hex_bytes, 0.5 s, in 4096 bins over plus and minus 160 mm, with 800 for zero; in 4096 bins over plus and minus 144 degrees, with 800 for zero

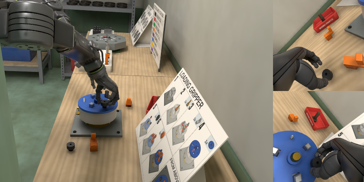R -84 466 873, -17 98 -5, 95 18 25, 26, tips 12 20 105, 19 59 105, 5 58 105, -8 34 50, -18 34 45. L -138 536 1150, 0 100 0, -100 0 -7, 34, tips 12 -16 104, 19 -62 105, 5 -63 105, -8 -34 55, -18 -33 50. Base. Camera 1447, 3 43 90, 100 -7 0

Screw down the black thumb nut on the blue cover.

7FF7F87F88027674B5AD08037F08037FF7EE80080080080080080080080080080080080080080080080093D800800800800800800800800800800800800800800800800800800
